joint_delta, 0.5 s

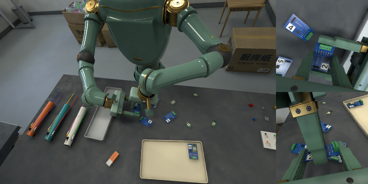R joints 75 -3 -59 52 -98 80 -91, 547 169 69, -23 85 -47, 97 26 -1, 59. L joints 89 47 -73 99 -114 92 37, 546 170 82, 9 -39 -91, 24 -88 40, 34. Torso joints 250. Camera 820 384 664, -49 -34 -80, -36 92 -17

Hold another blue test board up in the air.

R500501500503499500504490 L501499500497502502497512
